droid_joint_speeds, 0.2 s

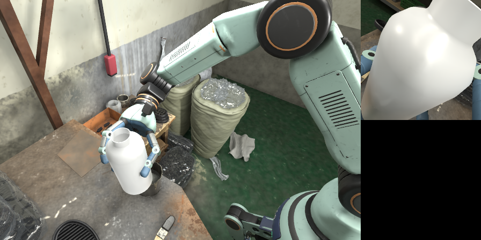R joints -2 30 94 66 85 -42, 441 247 207, -27 90 -33, 96 25 -8, 77, tips 0 -60 146, 29 20 145, -36 25 146. Torso joints 152. Camera 216 416 610, 33 -64 -69, -84 -53 9

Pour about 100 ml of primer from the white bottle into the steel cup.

[0.17, -0.39, 0.38, -0.30, -0.16, 0.57, 0.57, 0.000, 0.000, 0.000, 0.006, -0.002, 0.000, -0.006, -0.002, 0.000, 0.000]
